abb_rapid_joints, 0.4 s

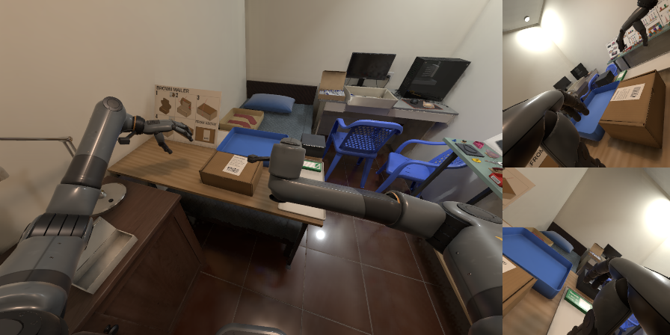R joints 58 46 -65 120 13 -95 90, 600 -69 178, 36 -9 -93, 90 -22 37, 80, tips 16 -1 123, 28 95 125, 6 95 125, -17 95 121. L joints 38 48 3 74 91 -80 -50, 672 346 173, 22 -31 -93, -52 76 -38, 80, tips 17 2 123, 28 -95 125, 6 -95 125, -17 -95 121. Torso joints 623. Base. Head 5 42. Camera 134 8 554, 74 7 -67, 9 -100 0
T_ROB_R: MoveAbsJ [58.3,46.4,-64.6,119.7,12.9,-95.5,89.9], vmax, fine, tool0;
T_ROB_R: g_MoveTo 79.7;
T_ROB_R: Set_thumb [16.5,-1.4,123.5];
T_ROB_R: Set_index [28.0,94.7,124.9];
T_ROB_R: Set_middle [5.6,94.9,124.7];
T_ROB_R: Set_ring [-16.9,95.3,121.4];
T_ROB_L: MoveAbsJ [38.2,48.1,2.5,74.0,91.4,-80.4,-50.3], vmax, fine, tool0;
T_ROB_L: g_MoveTo 80.1;
T_ROB_L: Set_thumb [16.8,1.6,123.3];
T_ROB_L: Set_index [27.9,-94.6,124.8];
T_ROB_L: Set_middle [5.6,-95.4,125.0];
T_ROB_L: Set_ring [-16.9,-94.7,121.1];
Set_torso [622.7];
Set_base [0.0,0.0,0.0];
Set_head [5.1,41.9];

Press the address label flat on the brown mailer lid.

Stop;
